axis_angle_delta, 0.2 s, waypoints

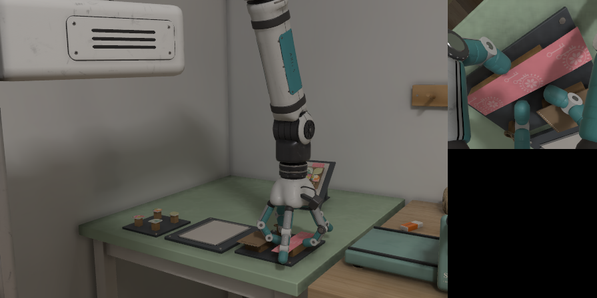R 579 126 23, 0 0 -100, -28 96 0, 47, tips 0 -31 133, 109 -35 133, 19 25 132, -19 25 132, -109 -35 133. Base. Camera -152 -584 404, 60 78 -17, 79 -61 -2

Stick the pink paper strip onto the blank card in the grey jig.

position: 0.0 0.0 0.0; gripper: 2.9; thumb: 0.0 0.7 0.0; index: 0.4 -0.1 -0.4; middle: -0.5 -0.7 0.1; ring: 0.5 -0.7 0.1; little: -0.4 -0.1 -0.4
base: 0.0 0.0 0.0
